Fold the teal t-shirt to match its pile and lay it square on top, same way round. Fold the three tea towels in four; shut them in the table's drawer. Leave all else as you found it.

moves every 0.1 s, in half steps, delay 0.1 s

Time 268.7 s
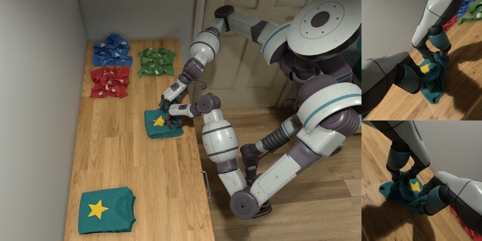C552 R493788496481598496421482442000t521544653i533563653m509565655e571733620 L501788472481598496596517478000t522456654i531437655m507440652e579787371

R484472497i494485493 L485472496
R484472495i492488494m498485493 L484472497
R483472496t506536485i493487494 L484472497
R483472496i495485493 L483472496
R484472497i496483492m503485493 L484472497
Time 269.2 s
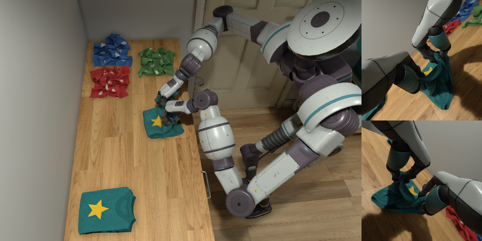C552 R488781495481598496421482442000t518544653i532561653m504564655e568733618 L497781471481598496596517479000t522456654i531437655m507440652e574783372

R484472497t508536485 L484470497
R487476497i502481491 L487474497
R491484498 L491484498
Rt507537484
hold
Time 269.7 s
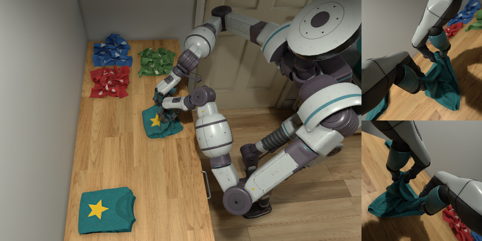C552 R485775494481598496421482442000t518543653i529562653m511565656e565732617 L494775471481598496596517478000t522456654i531437655m507440652e570781373

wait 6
R509514502 L510514500
R517528504 L519528502
R525536504501500498500 L525538504e522516492
R525532504 L525536504e522514492
R523534503 L523534503e523514493
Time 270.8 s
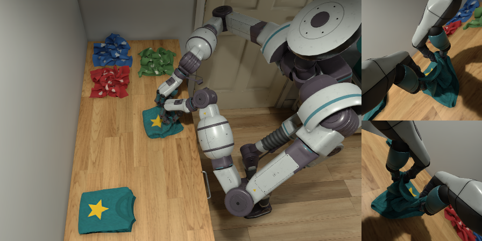C552 R488779495481598496420483442000t518543653i529562653m511564656e567733618 L497780471481598496596517478000t522456654i531437655m507440652e573783372

R522534505 L522536505e524516496
R522534505 L522536505e524516496
R522534505 L522536505e522516495
R516528503 L516528503
R512522502 L510522500
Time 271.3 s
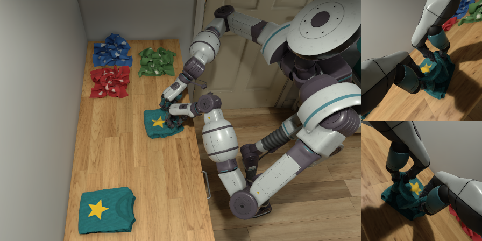C552 R493787496482598496420483442000t518543653i529562653m511564656e571734620 L502788472481598496596518478000t522456654i531437655m507440652e579787370

R507516501 L507516501
R507518501 L506518502
R506516502e502498501 L506518502
R506516502e502498501 L507516501
R504510501e502498501 L506510499
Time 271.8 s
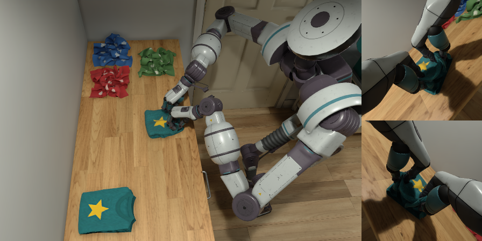C552 R496793496482598496420483442000t518543653i529562653m511564656e572735620 L505794473481598496596518478000t522456654i531437655m507440652e582789370

hold
hold
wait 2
L502500501500498500500t503468486i498519491m500502498
L504498501t501490495i499496500m499487501
L507498501500498503500t500514499i500480501m499478502
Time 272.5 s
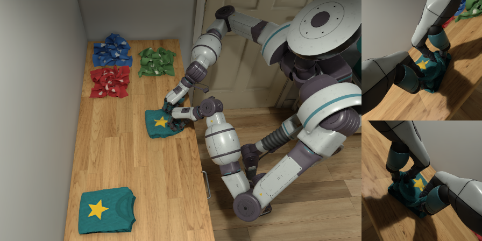C552 R497794496482598496420483442000t518543653i529562653m511564656e573734620 L505795473481598496596518479000t522456654i529436655m506440652e583789370

L508498499500496503500t501523500i503476500m500475502
L510500500t500528501i501476499m500481501
L509498502499498502500t500514500m500487500
L507498501500498503500t500504500i500494499m500493500
L507498501t500499500
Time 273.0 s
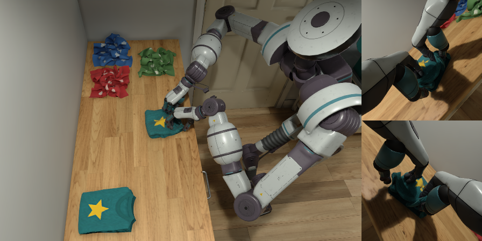C552 R497794496482598496420483442000t518543653i529561653m511564656e573734620 L507794473480598496596519481049t521479653i530408655m506410654e584791370

L507500501500498500500
L507498501499498502500t500499500
L509498502500496503500
L509498502
L509498502
